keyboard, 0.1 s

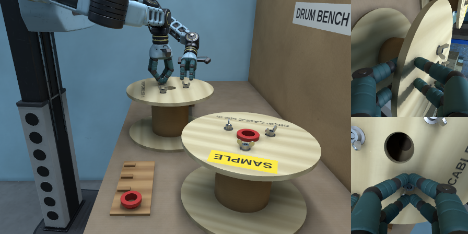R -55 292 1052, 0 100 0, -92 0 -39, 0, tips 19 -7 131, 19 5 131, -19 6 131, -19 -6 131. L 47 319 1123, -13 58 -80, -9 -81 -58, 12, tips 19 14 128, 19 -14 129, -19 -15 129, -19 14 129. Base. Camera 1299, 0 40 92, 100 0 0

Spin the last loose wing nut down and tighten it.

R> e2 L> x12
